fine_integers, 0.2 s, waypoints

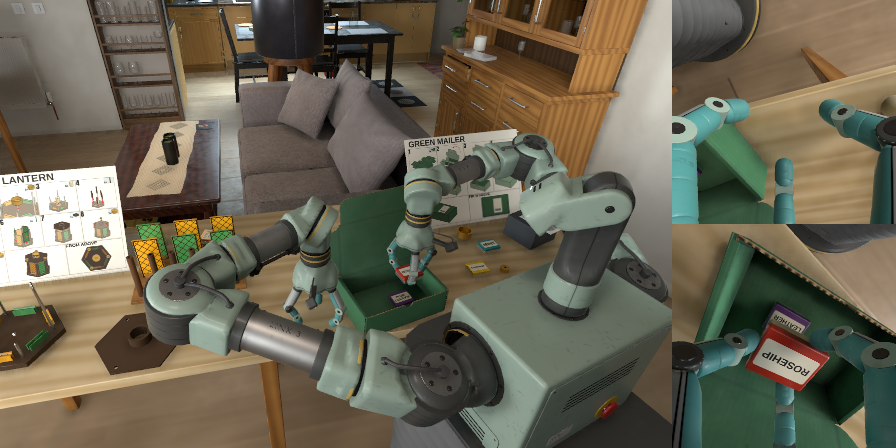R 415 -33 918, 0 0 -100, 3 100 0, 49, tips 0 -31 146, 28 17 146, -29 17 147. L 370 244 936, 0 0 -100, -1 100 0, 66, tips 0 41 146, 36 -20 147, -36 -20 146. Base. Camera -227 502 1605, 74 -37 -56, -44 -90 1
41484,-3255,91836,443,31369,32,4914,0,-3128,14601,2817,1659,14636,-2893,1737,14653,37037,24411,93648,-216,31399,-31,6621,0,4128,14647,3566,-2022,14652,-3562,-2040,14646,0,0,0

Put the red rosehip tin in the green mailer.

42338,-3107,87923,444,31377,20,3420,0,-2463,14407,1631,1206,14242,-1686,1280,14330,37044,24402,93646,-216,31395,-8,6693,0,4175,14650,3600,-2030,14656,-3597,-2048,14650,-4,2,2
